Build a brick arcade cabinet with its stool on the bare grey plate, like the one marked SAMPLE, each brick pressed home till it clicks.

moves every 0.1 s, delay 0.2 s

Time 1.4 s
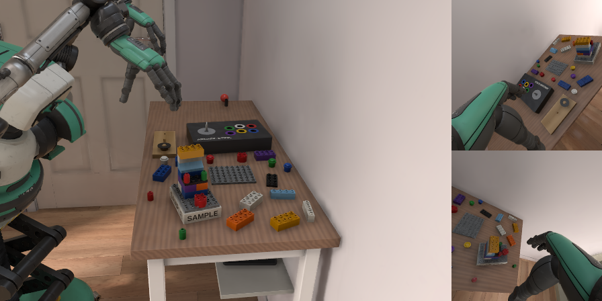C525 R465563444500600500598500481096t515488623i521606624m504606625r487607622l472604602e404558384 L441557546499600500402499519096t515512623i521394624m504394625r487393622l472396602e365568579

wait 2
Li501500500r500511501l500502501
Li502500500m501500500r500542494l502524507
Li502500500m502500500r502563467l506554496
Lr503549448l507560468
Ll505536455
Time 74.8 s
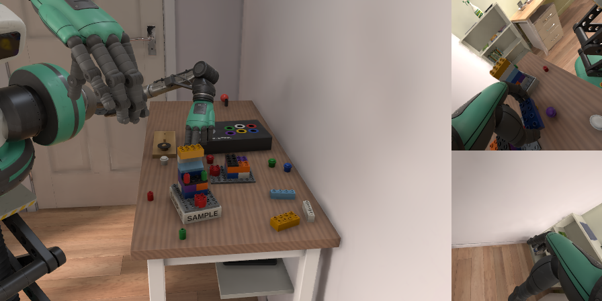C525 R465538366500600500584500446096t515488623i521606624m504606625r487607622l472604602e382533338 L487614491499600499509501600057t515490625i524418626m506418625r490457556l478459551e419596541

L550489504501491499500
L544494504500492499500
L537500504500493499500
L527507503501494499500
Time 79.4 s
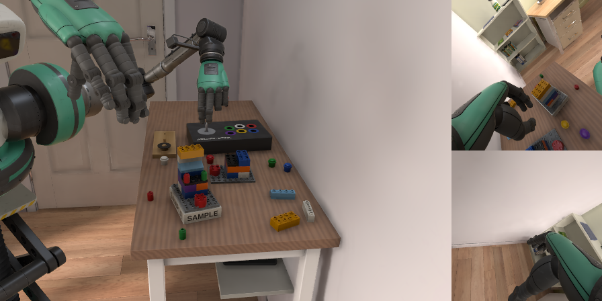C525 R465538366500600500584500446096t515488623i521606624m504606625r487607622l472604602e382533338 L490584477500600501496499600014t516466622i523437624m506437624r490460565l479461559e437583537

L457514475499503501500
L462522477499503501500
L468530481499503501500
L473538484
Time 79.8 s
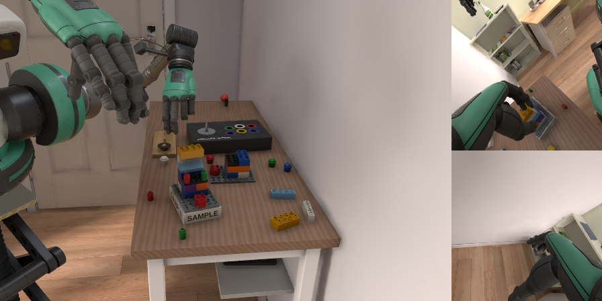C525 R465538366500600500584500446096t515488623i521606624m504606625r487607622l472604602e382533338 L471588466500600500501500600027t515474625i524432625m506432625r490460566l479461560e431588539

L479546488500502500500
L485550491e471517504
L491548494499501500500
L494542497
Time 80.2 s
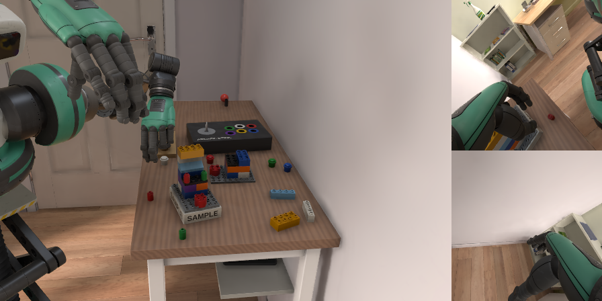C525 R465538366500600500584500446096t515488623i521606624m504606625r487607622l472604602e382533338 L461605459500600501504499600027t515474625i524432625m506432625r490460566l479461560e423597540

L497530499
L499518500
L499508500
hold
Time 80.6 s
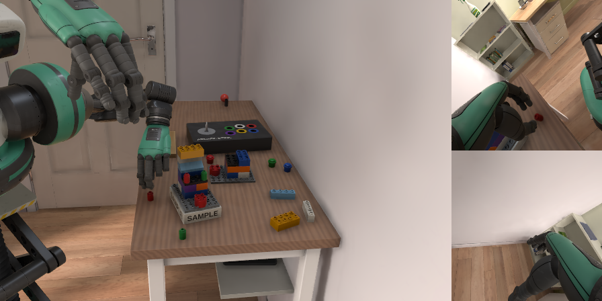C525 R465538366500600500584500446096t515488623i521606624m504606625r487607622l472604602e382533338 L458621458500600500505500600027t515474625i524432625m506432625r490460566l479461560e413601541

L500500500
hold
hold
L500504500
L500508499501500500500
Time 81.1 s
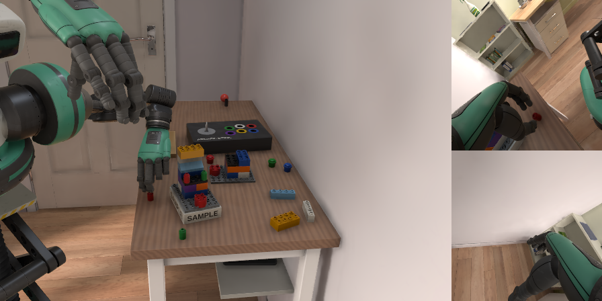C525 R465538366500600500584500446096t515488623i521606624m504606625r487607622l472604602e382532338 L458622458500600500505500600027t515474625i524432625m506432625r490460566l479461560e411602541

L500513499
L500515500t500496500i500502500m500503500
L500512500t500493500i500504500m500505500
L500507500i500505500m500505500
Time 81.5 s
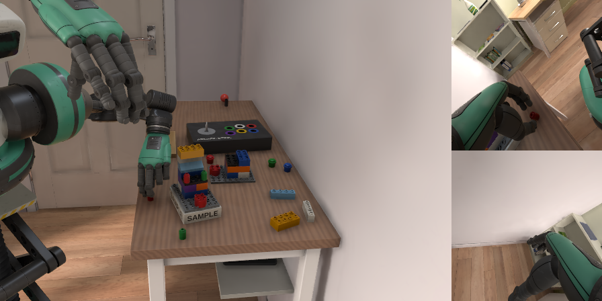C525 R465538366500600500584500446096t515488623i521606624m504606625r487607622l472604602e382532338 L458626458500600500505500600027t515474625i524432625m506432625r490460566l479461560e411602541

L500504500t500494500i500505500m500505500
Lt500495500i500505500m500505500
Lt500495500i500505500m500505500
Li500505500m500505500
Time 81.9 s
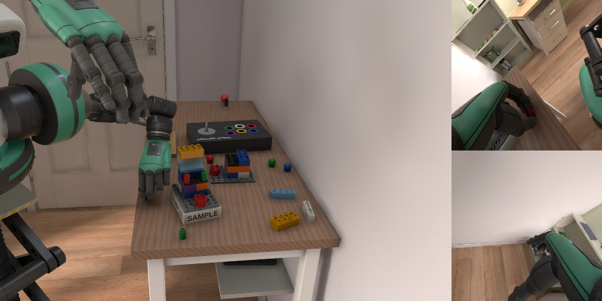C525 R465538366500600500584500446096t515488623i521606624m504606625r487607622l472604602e382533338 L459630458500600500505500600013t515466625i524438625m506439625r490460566l479461560e409602541

Lt500496498i499501499m500501499l500500499
Lt501491497i499502499m500502498r500500498l500500498
Lt501487495i499504498m500504497r500500497l501500497
Lt501488496i499506498r500500497
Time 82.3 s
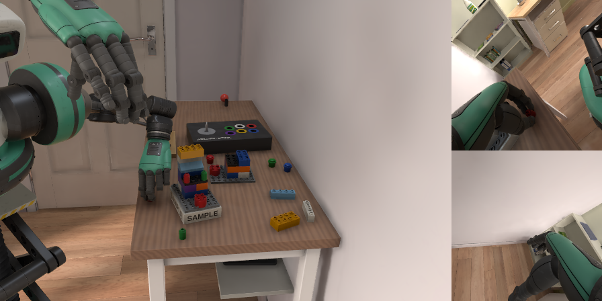C525 R465538366500600500584500446096t515488623i521606624m504606625r487607622l472604602e382533338 L459629458500600500505500600009t515465625i524440625m506441626r490460566l478461559e409602541

Lm500505498r500500497l501499497
Lt501490497r500500497
L500498500r500500497l500500498e501496501
L500492501r500500497l500500498
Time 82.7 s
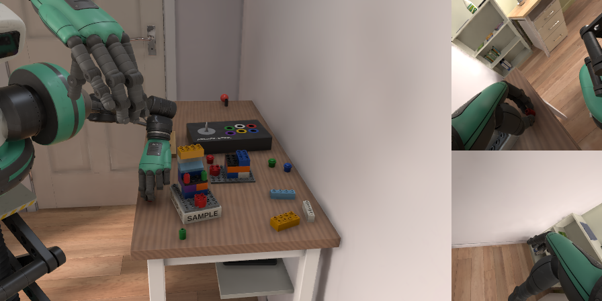C525 R465538366500600500584500446096t515488623i521606624m504606625r487607622l472604602e382533338 L459630458500600500505500600008t515463624i524440625m507441625r490460562l479460556e409602541

L500484501
L498472503r500499498l500499498
L498462507500499500500
L497463512500497501500
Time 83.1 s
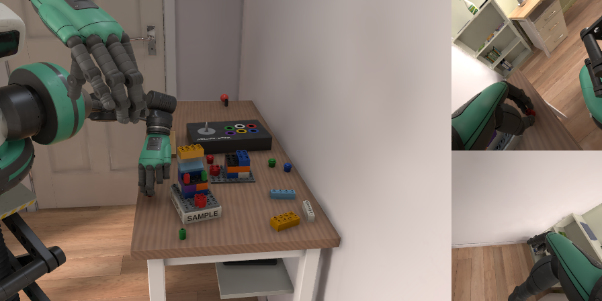C525 R465538366500600500584500446096t515488623i521606624m504606625r487607622l472604602e382532338 L459625458500600500505500600008t515463624i524440625m507441625r490460559l479460553e410602541

L498469517500496501500r499499498l500499499
L503478522500496500500
L509487526500495500500e492502501
L518495529500493501500r500498499l500500499
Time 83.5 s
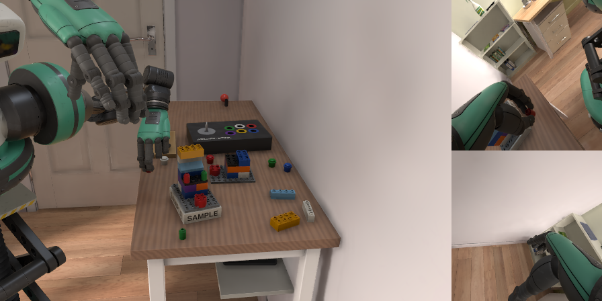C525 R465538366500600500584500446096t515488623i521606624m504606625r487607622l472604602e382532338 L458610464500600500500500600008t515463624i524440625m507441625r490459557l478459552e412603541

L528501532500492501500
L538504532500491500500
L543505530501491500500
L547505528501490499500e514488502
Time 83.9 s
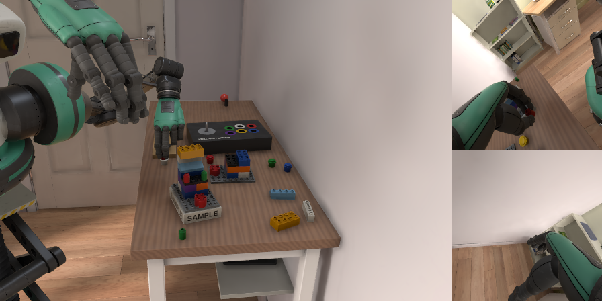C525 R465538366500600500584500446096t515488623i521606624m504606625r487607622l472604602e382533338 L467609477499600499490501599008t515463624i524440625m507441625r490457556l478459551e410604541

L549504526501490499500
L549504525500490499500
L549504524500490499500
L545504521501491499500
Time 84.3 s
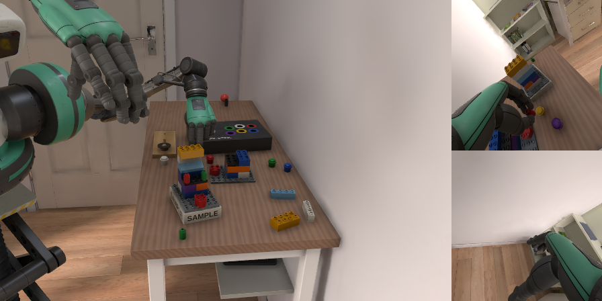C525 R465538366500600500584500446096t515488623i521606624m504606625r487607622l472604602e382532338 L487611489499600500476500597008t515463624i524440625m507441625r490457556l478459551e415600541

L539503517501492499500
L528502512501495499500
L517501508501497499500
L508500504
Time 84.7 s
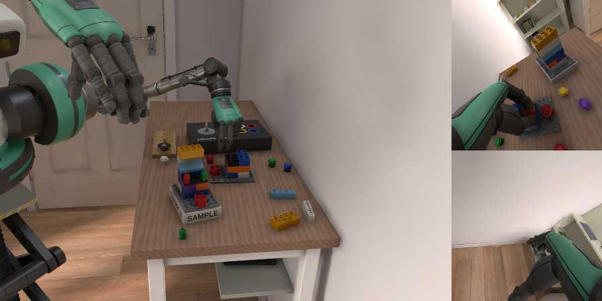C525 R465538366500600500584500446096t515488623i521606624m504606625r487607622l472604602e382533338 L505612497499600499464500593008t515463624i524440625m507441625r490457556l478459551e424594540

hold
hold
hold
hold
L500504502498500499500
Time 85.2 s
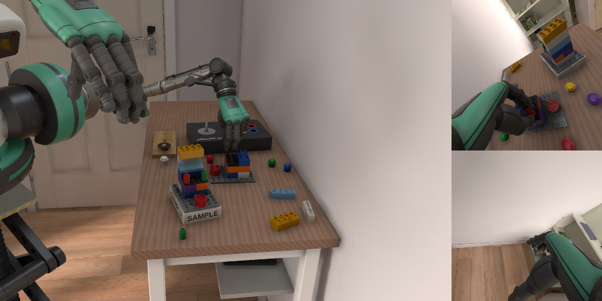C525 R465538366500600500584500446096t515488623i521606624m504606625r487607622l472604602e382532338 L508612499500600500462500593008t515463624i524440625m507441625r490457556l478459551e427593540

L501509504496500498500e493503502
L501508503
L500505501
L500503500
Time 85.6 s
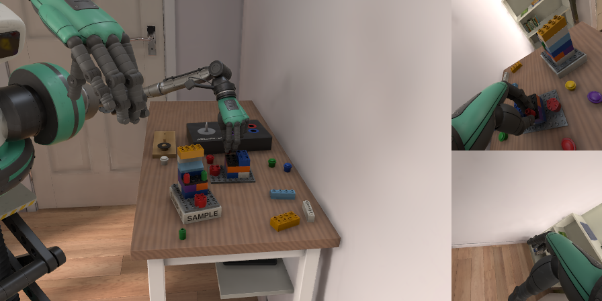C525 R465538366500600500584500446096t515488623i521606624m504606625r487607622l472604602e382533338 L509615500501600497462503593008t515463624i524440625m507441625r490457556l478459551e425594540

L499503500
L499504500
L499505500
L500506500
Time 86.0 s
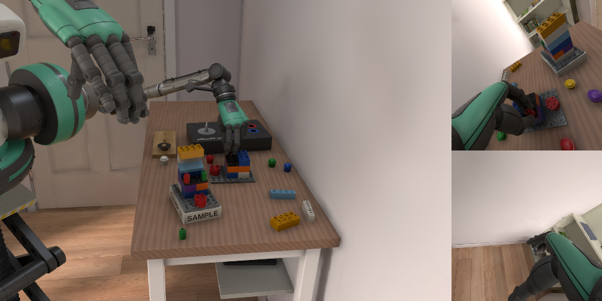C525 R465538366500600500584500446096t515488623i521606624m504606625r487607622l472604602e382533338 L509616500502600496462504593008t515463624i524440625m507441625r490457556l478459551e424594540

L500507500
L499507500
hold
hold
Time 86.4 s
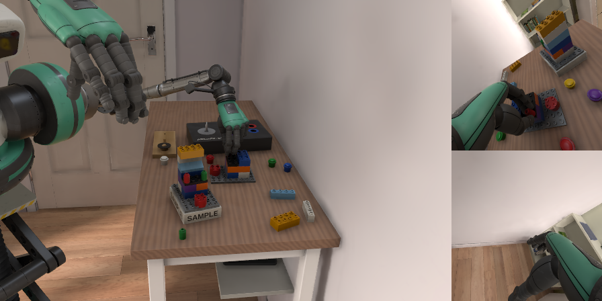C525 R465538366500600500584500446096t515488623i521606624m504606625r487607622l472604602e382533338 L509617500502600496462504593007t515463624i524440625m507441625r490457556l478459551e424594540

L500502501t501493498i499504499m499504499
L500501501t500497500i500501500m500501500
L500500500t500501500i500499500m500499500
Lt500501500i500499500
L500500500t500502500i500498500m500498500
L500498500t500502500i500498500m500497500
L500492499t500507500i500494500m500494500r500501501l500501501
L501485498t500503500i500498500m500498500r500501502
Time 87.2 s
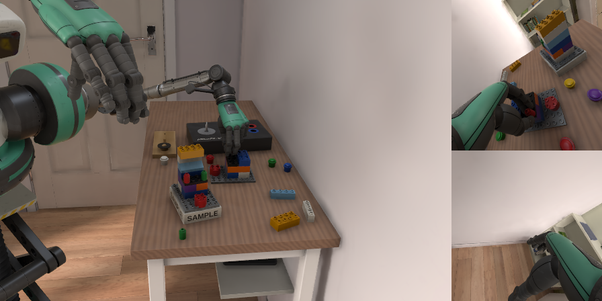C525 R465538366500600500584500446096t515488623i521606624m504606625r487607622l472604602e382533338 L509617500502600497462504593011t514465624i524438625m506439625r490457556l478459551e424594540

L506480494500496500500t501507500i500494500m500494500r500502506l501502505
L511479489500490500500t501511500i500490500m500490500r500501504l501501503
L515483485500485500500t500516500i500485500m500485500r500503504l501501506
L518489482500483500500t500517500i500483500m500484500r500501505
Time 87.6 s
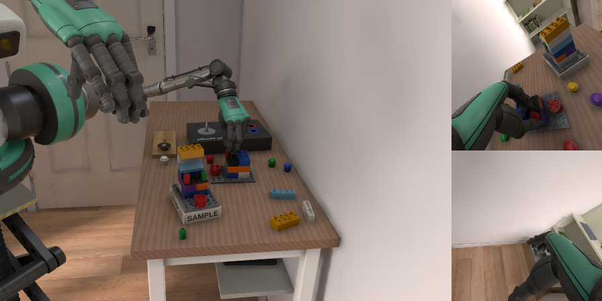C525 R465538366500600500584500446096t515488623i521606624m504606625r487607622l472604602e382533338 L510612499502600497460504592021t514471625i524434625m506434625r490458558l478460553e426593540

L519495481500482500500t500518500i500483500m500483500
L519499481500481500500t500514500i500488500m500487500r500499503l500500502
L519502481501481500500
L520503481501481500500
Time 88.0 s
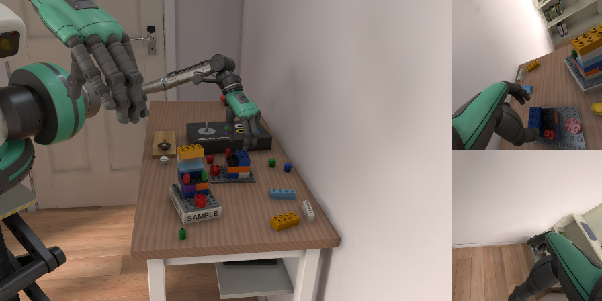C525 R465538366500600500584500446096t515488623i521606624m504606625r487607622l472604602e382533338 L517607491502600497439503580062t515491625i524413626m506414625r490460565l479461559e431589539

L520505481500481500500
L520505481500481500500
L519505481500481500500
L519505481500481500500
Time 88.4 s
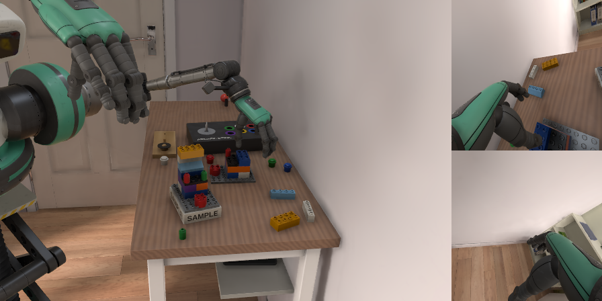C525 R465538366500600500584500446096t515488623i521606624m504606625r487607622l472604602e382533338 L526608483502600499420502559077t515499625i524407626m506407625r490460566l478461560e436584537

L519507481500481500500
L520508481500481500500
L520510481500481500500
L519513481500481500500
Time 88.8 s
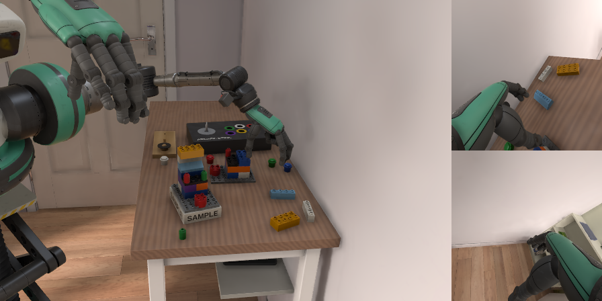C525 R465538366500600500584500446096t515488623i521606624m504606625r487607622l472604602e382533338 L534611475501600499406501535078t515500625i524407626m506407625r490460566l478461560e443577533

L517517483500483500500
L513521487500486500500e517492483
L508519492500491500500e511498489
L503515497500496500500e505501495
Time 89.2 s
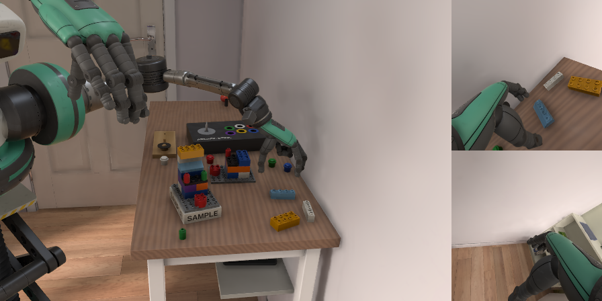C525 R465538366500600500584500446096t515488623i521606624m504606625r487607622l472604602e382533338 L543617467500600500400500508078t515500625i524407626m506407625r490460566l478461560e452569525

L501506499e501500499
Le500500500
hold
hold
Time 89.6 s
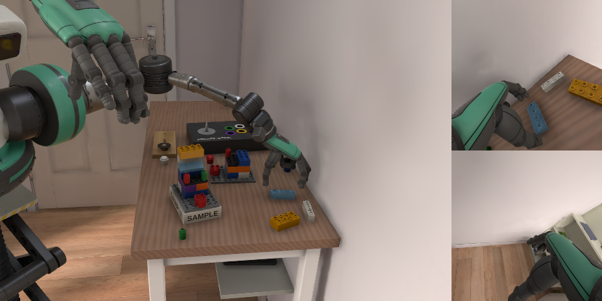C525 R465538366500600500584500446096t515488623i521606624m504606625r487607622l472604602e383533338 L545623465500600500400500500078t515500625i524407626m506407625r490460566l478461560e455568521

L499504500
L499508500500499500500
L500512500
L500514499t500499500i500502500m500503500
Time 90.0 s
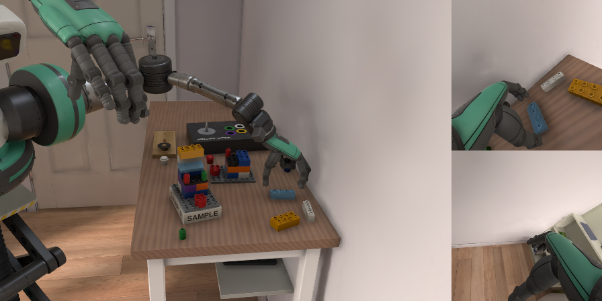C525 R465538366500600500584500446096t515488623i521606624m504606625r487607622l472604602e382533338 L545624465500600500400500500078t515500625i524407626m506407625r490460566l478461560e455568521

L500512500t500496500i500504500m500505500
L499508500i500504500m500505500
L499503500t500496500i500504500m500505500
Lt500497500i500504500m500505500
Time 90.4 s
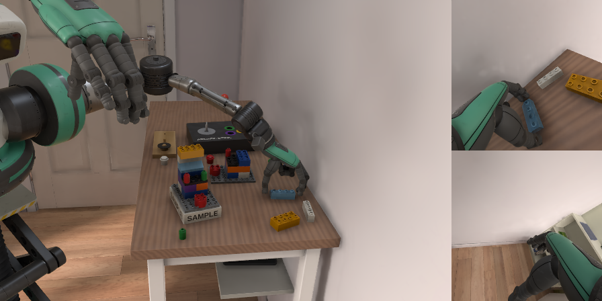C525 R465538366500600500584500446096t515488623i521606624m504606625r487607622l472604602e382533338 L545630465500600500400500499074t515498625i524409626m506409625r490460566l478461560e456569521

L500500500t500497500i500504500m500505500
Lt500497500i500504500m500505500
Lt500497500i500504500m500505500
Lt500501500i500505500m500499500
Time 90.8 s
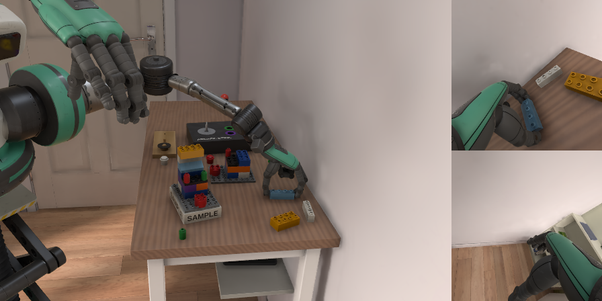C525 R465538366500600500584500446096t515488623i521606624m504606625r487607622l472604602e382533338 L545631465500600500400500499064t515494625i524414626m506416625r490460566l478461560e456569521

Li500505500m500499500
Lt500492500i500503500m500504499
Lt502473497i499510499m500513497r500500498l501499498
Lt503457491i498518497m499520495r500500497
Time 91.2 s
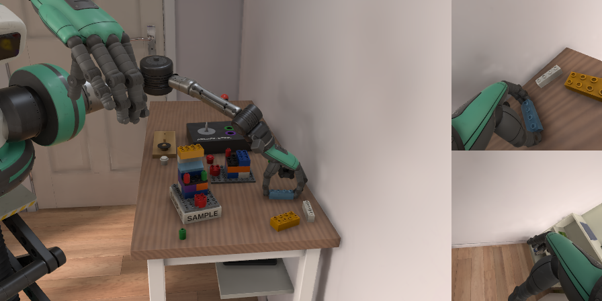C525 R465538366500600500584500446096t515488623i521606624m504606625r487607622l472604602e382533338 L545631465500600500400500499062t515495625i524419626m506417625r490460566l478461560e456569521

L500498500t504454488i498522496m499522494r500500497l501500497
L499492502t504453487i498525495m499525493r500500497l500500497
L497486504500499500500r500500497
L493483507500493500500r500500497l500500498
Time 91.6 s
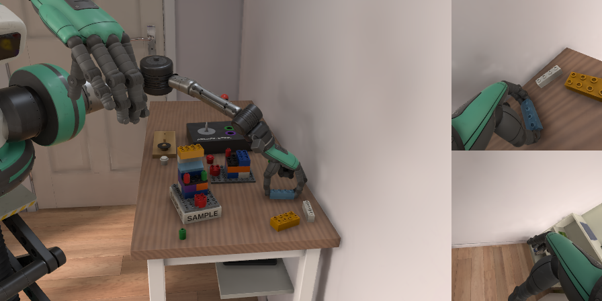C525 R465538366500600500584500446096t515488623i521606624m504606625r487607622l472604602e382533338 L545630465500600500400500499057t515491624i524419626m506419625r490460563l479461557e456569521

L491483510500486500500r500500497l501499498
L490484511500483500500
L490487511500482501500m500524493r500499497l500499498
L490489511500481501500
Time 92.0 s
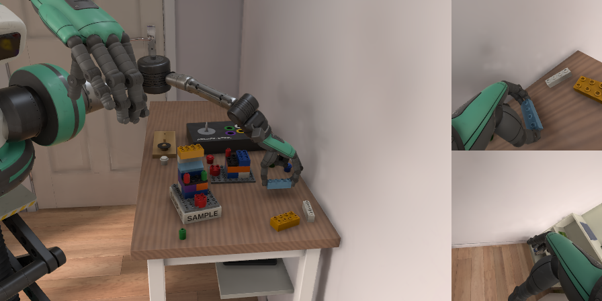C525 R465538366500600500584500446096t515488623i521606624m504606625r487607622l472604602e382533338 L542623468501600500401501486057t515491625i524419626m506419625r490460559l479460554e454569523

L491490511500481500500
L491491511501481500500r499499499l500499498
L490491511501481501500
L490491511500481501500
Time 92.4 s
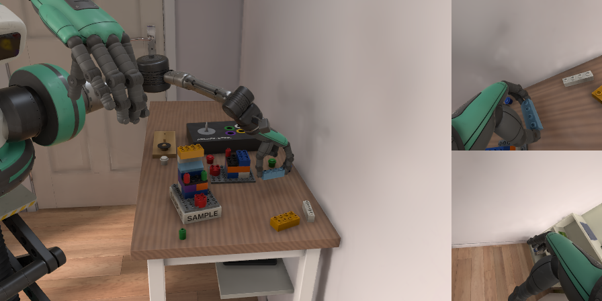C525 R465538366500600500584500446096t515488623i521606624m504606625r487607622l472604602e382533338 L538619473501600499409500459057t515491625i524419626m507419625r490459557l479459552e453568524

L490491511500481500500r500499499
L490490511500482500500e503500499
L490491511500482500500
L490492512500481501500
